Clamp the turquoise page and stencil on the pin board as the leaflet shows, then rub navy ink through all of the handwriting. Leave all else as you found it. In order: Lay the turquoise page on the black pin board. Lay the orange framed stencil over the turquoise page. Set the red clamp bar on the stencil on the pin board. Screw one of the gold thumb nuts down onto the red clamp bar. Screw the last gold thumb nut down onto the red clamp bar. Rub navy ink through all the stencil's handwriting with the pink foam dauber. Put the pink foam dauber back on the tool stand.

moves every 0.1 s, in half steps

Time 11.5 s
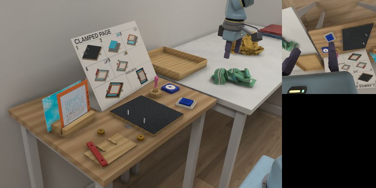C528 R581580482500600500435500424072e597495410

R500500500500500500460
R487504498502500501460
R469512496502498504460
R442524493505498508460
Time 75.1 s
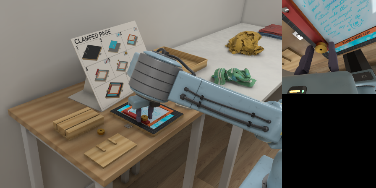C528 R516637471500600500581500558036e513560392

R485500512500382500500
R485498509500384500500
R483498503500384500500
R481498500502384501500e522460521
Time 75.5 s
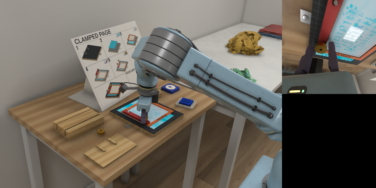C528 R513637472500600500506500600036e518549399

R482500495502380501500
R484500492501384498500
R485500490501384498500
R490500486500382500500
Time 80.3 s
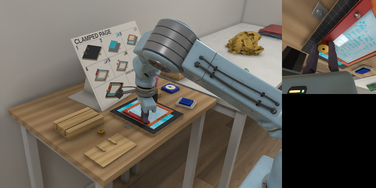C528 R512637471500600500488500599023e519547399

R511502498500618500500
R510502495500618500500e474554471
R512502493500622500500e473558468
R509502489500622500500e475562469
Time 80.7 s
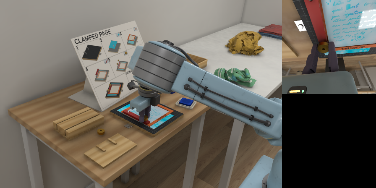C528 R515637470500600500568500573024e514558393

R506502487500624500500
R502504487500622500500
R500502488500612500500
R500502493500570500500
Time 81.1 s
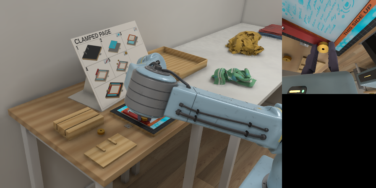C528 R516637468500600500600500494025e510570387

hold
R498502499500506500500
hold
hold
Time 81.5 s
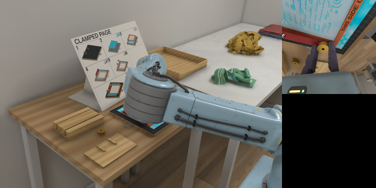C528 R516637467500600500599500483025e510571387

R503490499500502500511
R504476498500496500500
R504460498500476500500
R499452497502450501500
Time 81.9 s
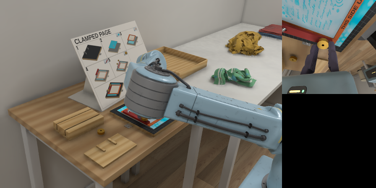C528 R516634467500600500600500495017e510568386

R491460496502422501500
R479480489500402500500
R470496487500394500500
R465496484500392500500e518456505
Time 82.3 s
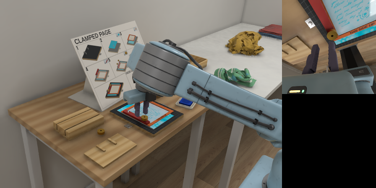C528 R511629465500600500577500564030e515554386

R460498484500394500500e517462504
R454500482500390500500e517462507
R454500479500390500500
R451502480500392500500
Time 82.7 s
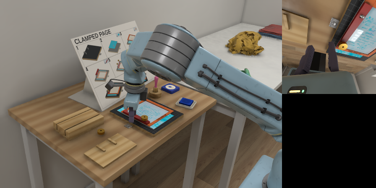C528 R502629461500600500515500599036e519546387

R449504479500394500500
R446504477500392500500
R446504477500392500500
R449504479500394500500
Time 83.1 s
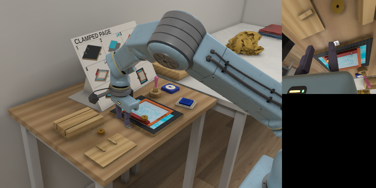C528 R489630456500600500431500572036e522541391

R451504480500394500500e508492520
R452504478500394500500e506496520
R455506480500392500500e505496525
R459506483499394502500e506498528
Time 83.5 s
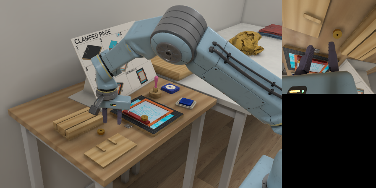C528 R480631452500600500400500509036e523539396

R465508484499392502500
R471508486502394501500
R478508490502406501500
R486510493500420500500
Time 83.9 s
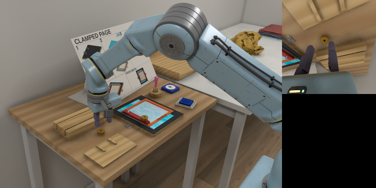C528 R473633449500600500428500431036e525539403

R494508498500442500500
R498504499500466500500
R498500499500484500500
R500500500
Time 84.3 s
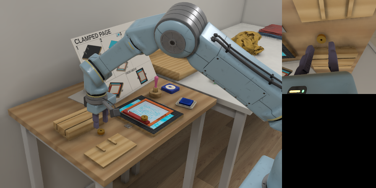C528 R473634449500600500446500416036e526539406

hold
hold
R498520506
R496536509501502498500
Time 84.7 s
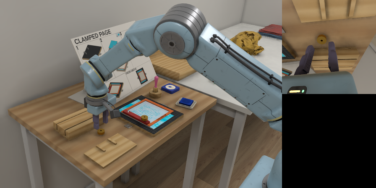C528 R473635450500600500446500416036e525540406

R497542508501504498500
R501534503
R503526502
R502518504
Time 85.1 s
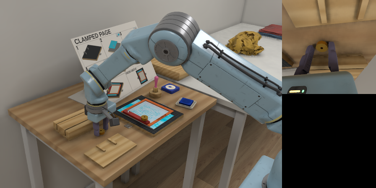C528 R472643451501600500444501417036e523544408

R502508504
R504504505
hold
hold
